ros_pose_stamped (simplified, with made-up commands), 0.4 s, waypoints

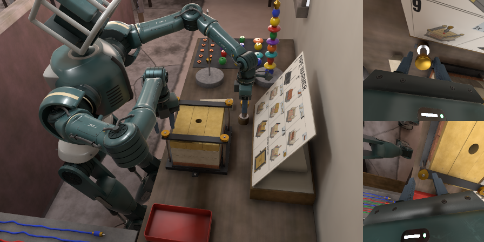R 295 -86 183, 0 0 -100, 87 50 0, 44. L 558 181 77, 1 0 -100, 0 -100 0, 52. Base. Camera 572 -861 955, -20 71 -68, 98 19 -9
right_pose: {position: {x: 0.2949, y: -0.0858, z: 0.1832}, orientation: {x: 0.500, y: 0.866, z: 0.001, w: 0.002}}
right_gripper: {position: 0.0438}
left_pose: {position: {x: 0.5582, y: 0.1806, z: 0.0766}, orientation: {x: 1.000, y: 0.001, z: 0.003, w: 0.001}}
left_gripper: {position: 0.0517}
base: {forward: 0.0000, left: 0.0000, turn_left: 0.000}

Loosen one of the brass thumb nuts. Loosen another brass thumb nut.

right_pose: {position: {x: 0.2948, y: -0.0864, z: 0.1836}, orientation: {x: 0.500, y: 0.866, z: 0.002, w: 0.001}}
left_pose: {position: {x: 0.5581, y: 0.1806, z: 0.0863}, orientation: {x: 1.000, y: 0.000, z: 0.000, w: 0.001}}
base: {forward: 0.0005, left: -0.0003, turn_left: 0.000}
